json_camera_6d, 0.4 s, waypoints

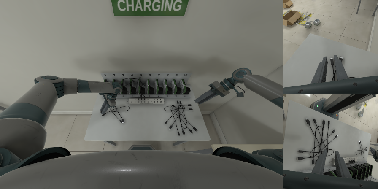R 398 50 668, -55 58 60, -83 -31 -46, 28. L -326 139 792, -55 72 43, -53 -69 49, 23. Base. Head 0 56. Camera 803, 0 -56 -83
{"right": {"position": [0.398, 0.050, 0.668], "rotation": [0.083, 0.752, -0.653, -0.830, -0.310, -0.463], "gripper": 0.028}, "left": {"position": [-0.326, 0.139, 0.792], "rotation": [-0.647, -0.045, -0.761, -0.528, -0.694, 0.490], "gripper": 0.023}, "base": [0.000, 0.000, 0.000], "head": [-0.002, 0.977]}

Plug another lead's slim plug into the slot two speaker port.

{"right": {"position": [0.397, 0.050, 0.667], "rotation": [0.083, 0.752, -0.653, -0.830, -0.310, -0.463], "gripper": 0.028}, "left": {"position": [-0.330, 0.152, 0.806], "rotation": [-0.612, -0.037, -0.790, -0.556, -0.690, 0.463], "gripper": 0.023}, "base": [0.000, 0.000, 0.000], "head": [-0.001, 0.976]}
